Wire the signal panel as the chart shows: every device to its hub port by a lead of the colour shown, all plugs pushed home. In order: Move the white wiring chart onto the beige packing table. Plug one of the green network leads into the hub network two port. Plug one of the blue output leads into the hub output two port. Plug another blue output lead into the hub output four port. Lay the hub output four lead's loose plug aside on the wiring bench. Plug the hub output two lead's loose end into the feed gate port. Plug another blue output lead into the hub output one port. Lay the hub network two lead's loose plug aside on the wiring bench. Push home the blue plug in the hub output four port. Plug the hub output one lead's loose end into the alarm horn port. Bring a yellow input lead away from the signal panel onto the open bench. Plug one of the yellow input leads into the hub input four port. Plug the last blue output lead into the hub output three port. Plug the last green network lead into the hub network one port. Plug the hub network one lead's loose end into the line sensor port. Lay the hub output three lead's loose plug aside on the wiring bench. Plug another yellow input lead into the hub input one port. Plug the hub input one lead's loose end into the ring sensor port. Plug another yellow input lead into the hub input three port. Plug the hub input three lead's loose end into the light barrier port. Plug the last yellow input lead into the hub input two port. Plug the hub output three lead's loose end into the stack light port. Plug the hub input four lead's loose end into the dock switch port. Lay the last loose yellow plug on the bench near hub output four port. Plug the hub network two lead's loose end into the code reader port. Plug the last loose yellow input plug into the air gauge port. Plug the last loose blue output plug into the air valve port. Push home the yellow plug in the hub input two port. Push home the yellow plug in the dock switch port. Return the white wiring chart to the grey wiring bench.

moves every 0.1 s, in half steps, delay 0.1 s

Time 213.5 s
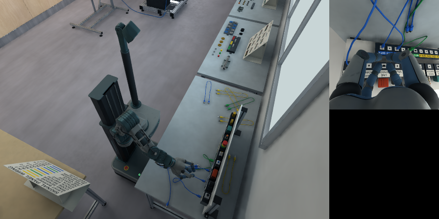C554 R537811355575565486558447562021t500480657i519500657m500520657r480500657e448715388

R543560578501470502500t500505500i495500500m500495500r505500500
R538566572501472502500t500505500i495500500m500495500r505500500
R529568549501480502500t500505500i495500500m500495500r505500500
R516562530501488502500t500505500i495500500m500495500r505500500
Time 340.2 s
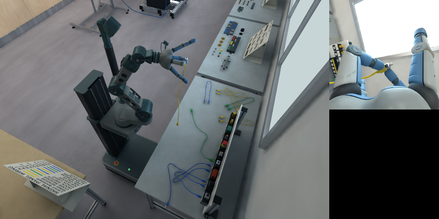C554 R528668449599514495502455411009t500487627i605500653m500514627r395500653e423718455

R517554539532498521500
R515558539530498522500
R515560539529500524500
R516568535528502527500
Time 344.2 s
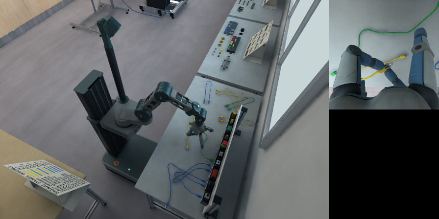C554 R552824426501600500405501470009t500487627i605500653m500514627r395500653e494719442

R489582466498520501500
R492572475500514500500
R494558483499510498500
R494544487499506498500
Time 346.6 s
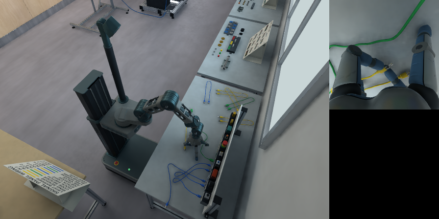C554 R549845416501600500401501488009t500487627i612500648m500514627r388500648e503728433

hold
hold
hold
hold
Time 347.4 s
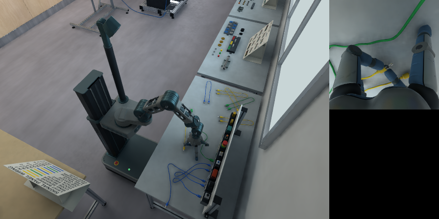C554 R549845416501600500401501488009t500487627i612500648m500514627r388500648e503728433

hold
hold
hold
hold
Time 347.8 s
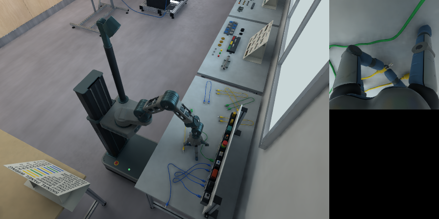C554 R549845416501600500401501488009t500487627i612500648m500514627r388500648e503728433

hold
hold
hold
hold
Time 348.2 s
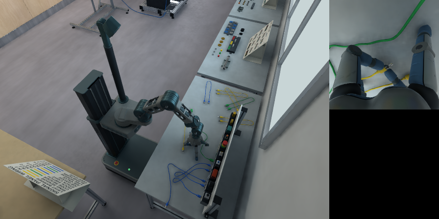C554 R549845416501600500401501488009t500487627i612500648m500514627r388500648e503728433

hold
hold
hold
hold
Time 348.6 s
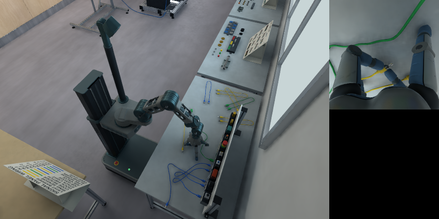C554 R549845416501600500401501488009t500487627i612500648m500514627r388500648e503728433

hold
hold
hold
hold
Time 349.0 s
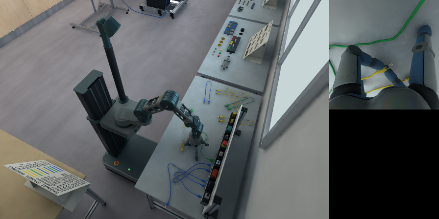C554 R549845416501600500401501488009t500487627i612500648m500514627r388500648e503728433

hold
hold
hold
hold
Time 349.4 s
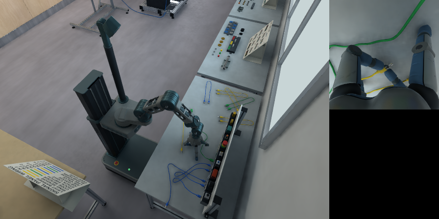C554 R549845416501600500401501488009t500487627i612500648m500514627r388500648e503728433

hold
hold
hold
hold
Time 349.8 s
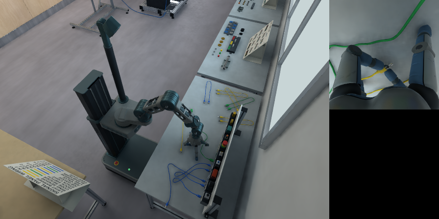C554 R549845416501600500401501488009t500487627i612500648m500514627r388500648e503728433

hold
hold
hold
hold
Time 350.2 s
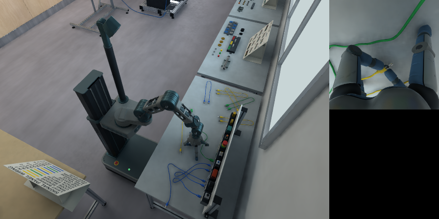C554 R549845416501600500401501488009t500487627i612500648m500514627r388500648e503728433

hold
hold
hold
hold
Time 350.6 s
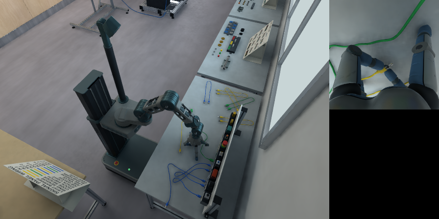C554 R549845416501600500401501488009t500487627i612500648m500514627r388500648e503728433

hold
hold
hold
hold
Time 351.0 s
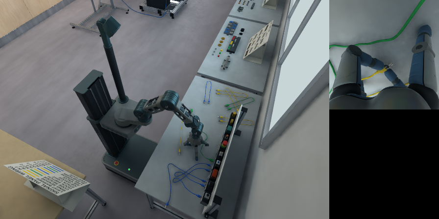C554 R549845416501600500401501488009t500487627i612500648m500514627r388500648e503728433

hold
hold
hold
hold
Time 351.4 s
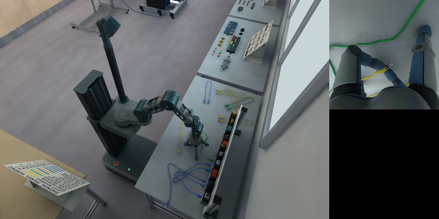C554 R549845416501600500401501488009t500487627i612500648m500514627r388500648e503728433

hold
hold
hold
hold
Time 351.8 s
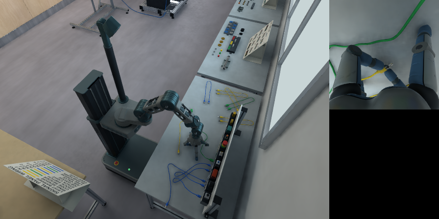C554 R549845416501600500401501488009t500487627i612500648m500514627r388500648e503728433

hold
hold
hold
hold
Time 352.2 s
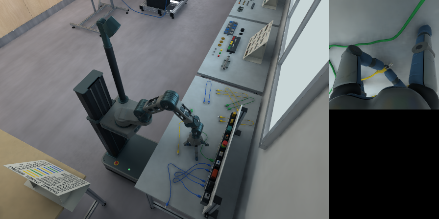C554 R549845416501600500401501488009t500487627i612500648m500514627r388500648e503728433

hold
hold
hold
hold
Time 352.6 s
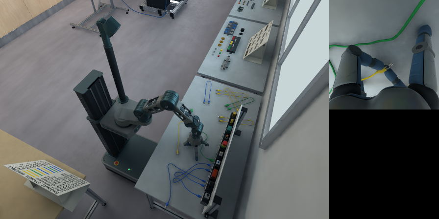C554 R549845416501600500401501488009t500487627i612500648m500514627r388500648e503728433

hold
hold
hold
hold
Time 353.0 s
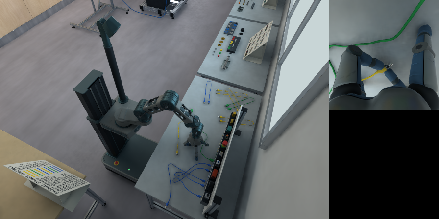C554 R549845416501600500401501488009t500487627i612500648m500514627r388500648e503728433

hold
hold
hold
hold
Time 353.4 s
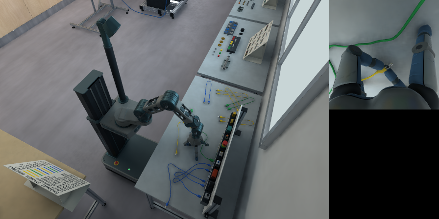C554 R549845416501600500401501488009t500487627i612500648m500514627r388500648e503728433

hold
hold
hold
hold
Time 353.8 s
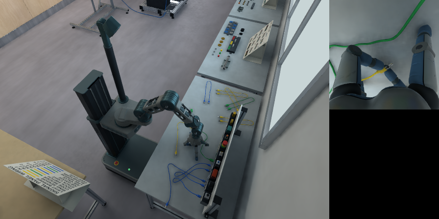C554 R549845416501600500401501488009t500487627i612500648m500514627r388500648e503728433

hold
hold
hold
hold
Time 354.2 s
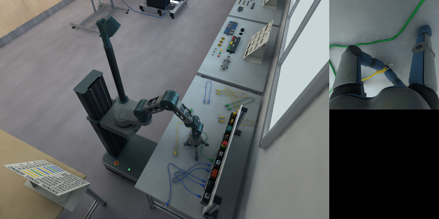C554 R549845416501600500401501488009t500487627i612500648m500514627r388500648e503728433

hold
hold
hold
hold
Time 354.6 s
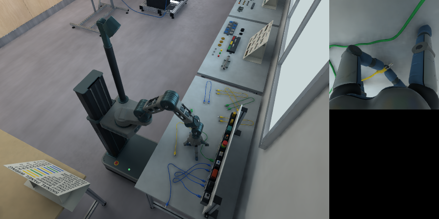C554 R549845416501600500401501488009t500487627i612500648m500514627r388500648e503728433

hold
R487502500
R476478497501502502500
R460454492500504500500
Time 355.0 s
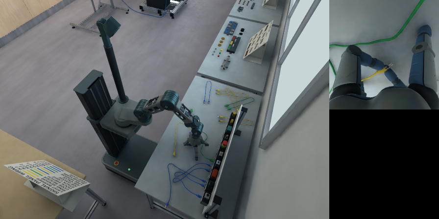C554 R549845417500600500401500488009t500487627i612500648m500514627r389500649e502727434

R444438489500504500500
R431448489500504500500
R422462492501504502500
R413476499501504502500
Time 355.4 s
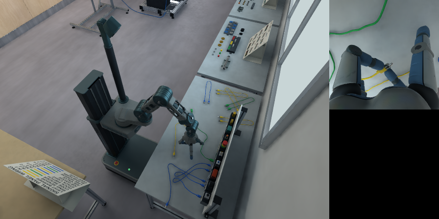C554 R537835414501600500400501491009t500487627i609500650m500514627r392500651e490718435

R411488506499504503500
R413506511499504503500
R416524515501504502500
R425540516
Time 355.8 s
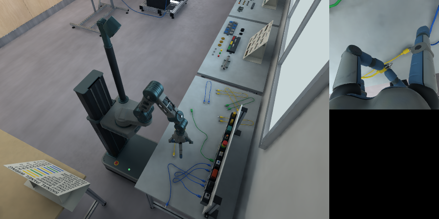C554 R519832415501600499400501494009t500487627i609500650m500514627r392500651e477712438

R438552516
R458554514e531514492
R475550508e538520494
R487540506e532520489
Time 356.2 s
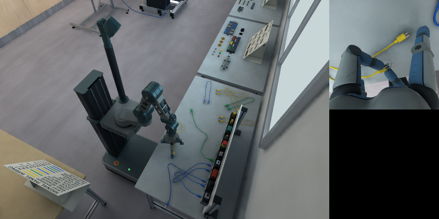C554 R506842418500600500400500495009t500487627i609500650m500514627r392500651e478712436

R492530502t500502499i501500499m500497498e523516488
R494528502t500501499i499500501m500499499
Rt500499500m500501500
Rt500497500i497500502m500503500r504500503
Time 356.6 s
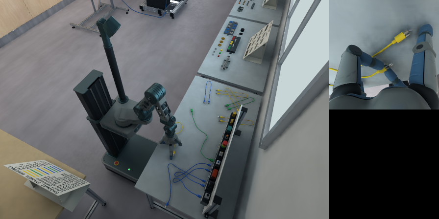C554 R504846419501600500400501495009t500486627i613500647m500515627r387500647e482714435

Rt500495500m500505500
Rt500490500i502500499m500509500r499500499
Rt500493500i502500498m500507500r498500498
Ri509500492m500504500r491500492
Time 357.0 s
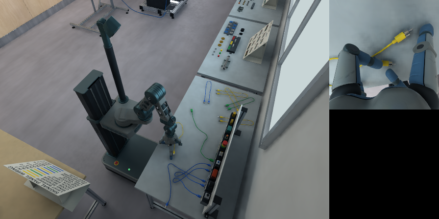C554 R504846419501600500400501495020t500481627i615500646m500520627r386500646e482714436

Ri507500493
Ri506500494r494500494
Ri503500497
Ri502500498r498500497
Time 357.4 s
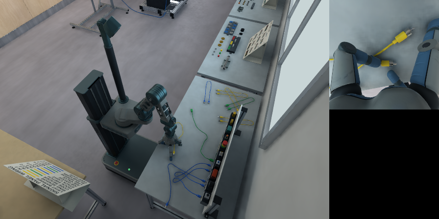C554 R504848419500600500400500495028t500477627i626500637m500524627r375500637e483715435

Ri500500499r500500499
Ri499500501r499500499
R499502498i498500502r499500499
Ri497500503
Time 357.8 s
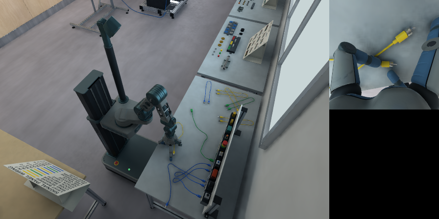C554 R504848419500600501400500495028t500477627i628500634m500524627r375500636e483716434

Ri498500502
Ri498500502
R500496500i498500502r501500501
R500490500i497500503
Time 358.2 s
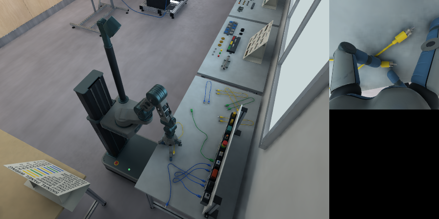C554 R504848419500600500400500495028t500477627i627500635m500524627r374500635e483716434

R500476500i496500504r502500503
R502460499i498500502e469482540
R502436499e453478562
R500414500e439474577
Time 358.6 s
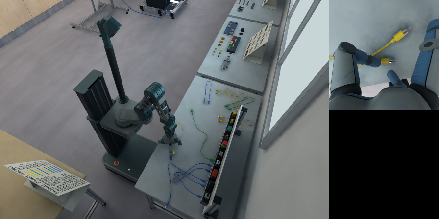C554 R504843419500600500400500495028t500477627i624500638m500524627r375500637e479713439

R499412498e442480574
R500426500e458488558
R500440500e469494546
R500442500e474496538
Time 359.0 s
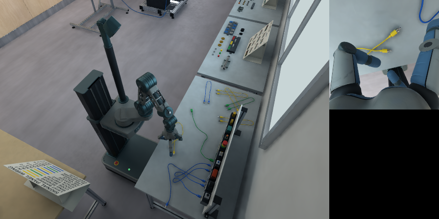C554 R504826419501600500400501495028t500477627i624500638m500524627r376500638e467709454

R502430499
R502412499
R500428500
R500466500
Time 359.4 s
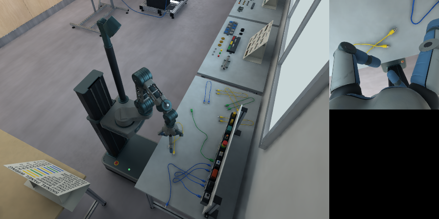C554 R504810419501600500400501495028t500477627i624500638m500524627r376500638e460708463

hold
hold
hold
Rt500497505i498500501m500503505r502500501
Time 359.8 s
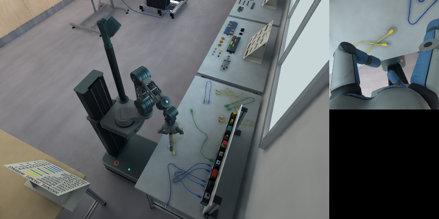C554 R504806419500600500400500495028t500477627i624500638m500524627r376500638e458708464

Rt500483521i491500508m500518521r509500508
Rt500461530i480500514m500544531r520500514
Rt500440524i474500517m500560525r526500517
Rt500449510i477500513m500552511r523500513
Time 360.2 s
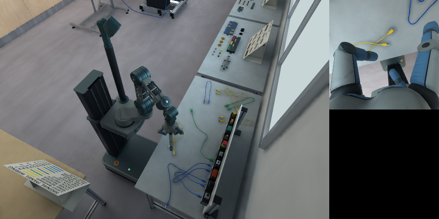C554 R504806419500600500400500495062t500459648i616500645m500540647r384500645e458708464

Ri486500507r514500507
Rt500489497m500514497
hold
Rt500499499i498500500m500501499r502500500
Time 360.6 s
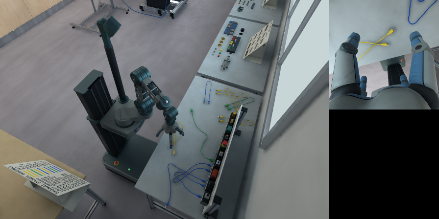C554 R504806419500600500400500495161t500408658i594500657m500591658r406500657e458708464

R501500496501494502500t500512500i488500500m500488500r512500500
R501500489504482505500r512500500
R502502487506474506500t500511500i489500500m500489500r511500500
R504504486506470506500t500511499i489500499m500490499r510500499
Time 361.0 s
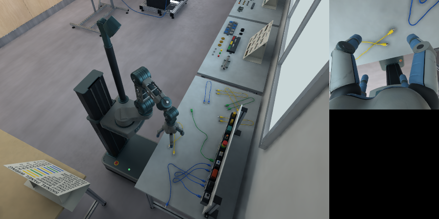C554 R504806418498600501401498489148t500417658i585500658m500584658r415500658e459708463

R504504486504470507500t500511500i489500500m500489500r511500500
R502504487503472510500t500511500i489500500m500489500r511500500
R503504489503472510500t500512500i488500500m500488500r511500500
R503504491504472507500t500512500i489500500m500489500r511500500
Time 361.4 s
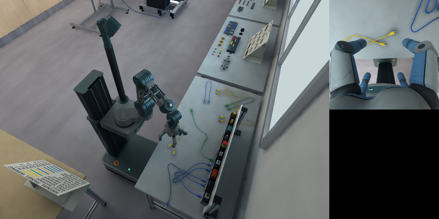C554 R504807415492600504406493467123t500430658i572500658m500572658r427500658e463708457

R503504489502472508500t500512500i489500500m500489500r511500500
R503504489503470510500t500512500i489500500m500488500r511500500
R505506490503470510500t500512500i488500500m500488500r511500500
R505506490501472508500t500512500i488500500m500488500r512500500
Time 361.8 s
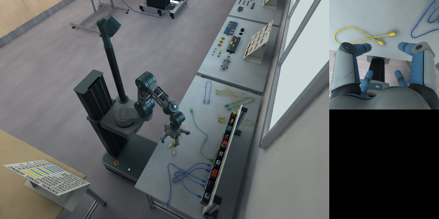C554 R505808413485599504416489447095t500445658i559500658m500559658r440500658e467709453

R503506491501472508500t500512500i488500500m500488500r512500500
R502506493501472508500t500512500i488500500m500488500r512500500
R504506492499472509500t500513500i487500500m500487500r513500500
R504506492499472509500t500512500i487500500m500487500r513500500
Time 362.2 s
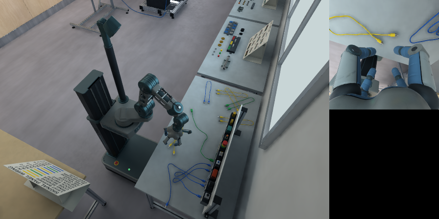C554 R505809411478598501430485430066t500460658i546500658m500544658r454500658e472709450

R504506492499470509500i487500500m500487500r513500500
R504508492499470509500t500506500i488500500m500492500r513500500
R504508492497472509500i494500500m500494500r506500500
R506506492497472509500t500502499i498500499m500497499r502500499
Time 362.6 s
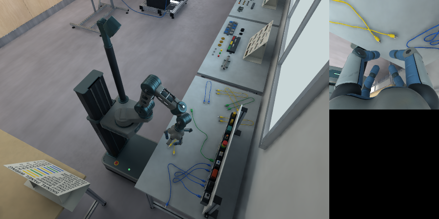C554 R506810409472596495448480417039t500472658i530500658m500530658r469500658e475710448

R504506494497472509500t500506497i491500496m500490496r508500496
R504508494496472508500t500501500i498500500m500498500r502500500
R504508494496470508500t500499501
R504508494496470508500
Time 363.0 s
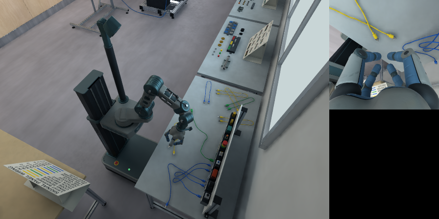C554 R507812408468594486468475409028t500477656i523500656m500523656r476500656e479711448

R504508494494472508500
R503508495494472508500
R503510497494470508500
R503510497494470506500
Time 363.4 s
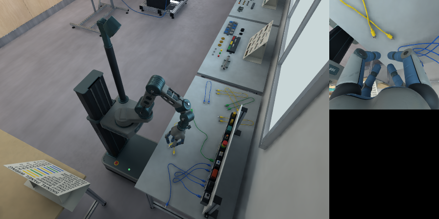C554 R508814406466591476490471405032t500474657i526500658m500526658r474500658e481712449

R503510497494472506500
R503508495494472506500
R503510495491470505500
R503510497491470505500
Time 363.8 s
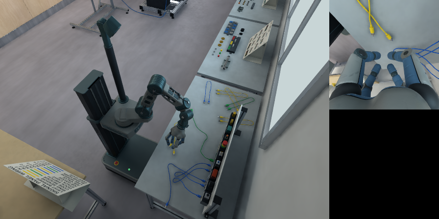C554 R508816405468588465512467406033t500474658i526500658m500526658r474500658e483712452

R504510499493472504500
R503510497493472504500
R503512497493472504500
R502512499490470503500
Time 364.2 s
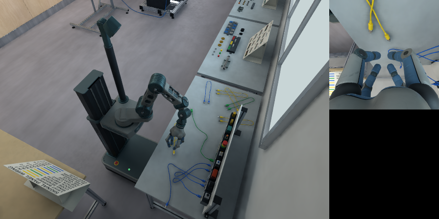C554 R509818404474585453533462413033t500474658i526500658m500526658r474500658e483712454

R501514497490470503500
R501514497492472502500
R503514497492472502500
R502516499492472501500
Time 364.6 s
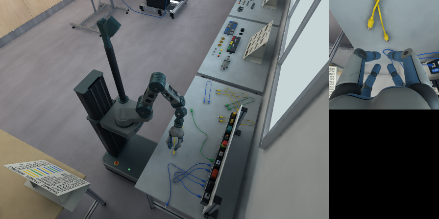C554 R510821403483581444552458425033t500474658i526500658m500526658r474500658e484713456

R500520500492474501500
R501524497494478500500
R501526497496486501500
R501528497
